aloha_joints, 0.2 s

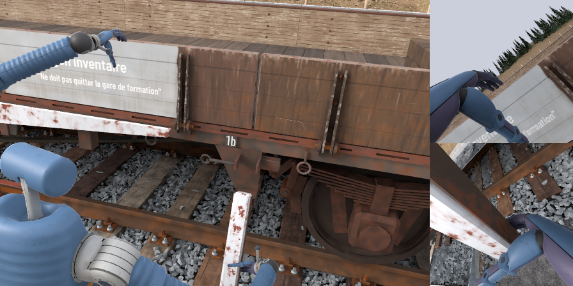R joints 23 44 -20 62 102 -62 32, 737 -491 695, -3 96 -28, 76 -16 -63, 116, tips 15 -27 139, 25 117 140, 6 118 141, -9 123 134. L joints 141 36 -97 88 63 -59 64, 781 130 1733, 73 -12 -67, -68 0 -73, 116, tips 15 27 139, 23 -110 143, 6 -111 142, -10 -112 138. Torso joints 422. Camera -742 -742 2069, 88 23 -41, 27 -96 5
[2.457, 0.635, -1.698, 1.542, 1.103, -1.021, 1.115, 1.00, 0.015, 0.027, 0.139, 0.023, -0.110, 0.143, 0.006, -0.111, 0.142, -0.010, -0.112, 0.138, 0.407, 0.773, -0.353, 1.090, 1.785, -1.083, 0.561, 1.00, 0.015, -0.027, 0.139, 0.025, 0.117, 0.140, 0.006, 0.118, 0.141, -0.009, 0.123, 0.134, 0.422]

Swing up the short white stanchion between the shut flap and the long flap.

[2.457, 0.638, -1.697, 1.543, 1.103, -1.021, 1.113, 1.00, 0.015, 0.027, 0.139, 0.023, -0.110, 0.143, 0.006, -0.111, 0.142, -0.011, -0.111, 0.138, 0.303, 0.860, -0.323, 1.240, 1.848, -1.140, 0.741, 0.98, 0.015, -0.027, 0.139, 0.020, 0.100, 0.145, 0.006, 0.101, 0.143, -0.012, 0.095, 0.139, 0.423]
